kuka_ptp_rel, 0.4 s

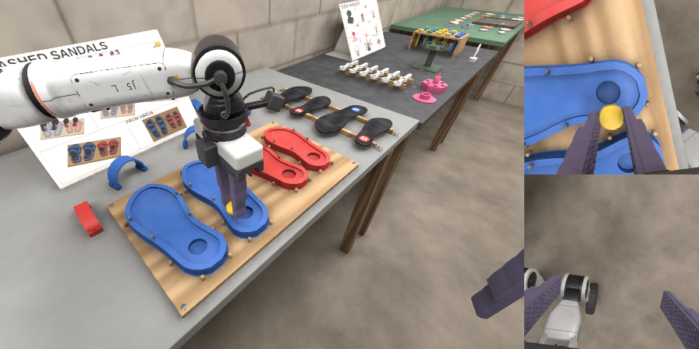R joints 115 67 -98 127 -73 96 -120, 339 -270 120, 0 0 -100, 0 -100 0, 128. L joints 95 39 -88 103 -86 95 27, 451 162 70, 0 1 -100, -60 -80 -1, 30. Torso joints 278. Base. Camera 151 22 435, 72 20 -66, 26 -96 0

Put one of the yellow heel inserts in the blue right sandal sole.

R: PTP_REL {A1 0.03, A2 0.00, A3 0.02, A4 -0.06, A5 0.05, A6 0.04, A7 -0.04}
L: PTP_REL {A1 -0.08, A2 -0.08, A3 0.04, A4 -0.07, A5 0.12, A6 -0.34, A7 0.23}
L: GRIP(0.2)
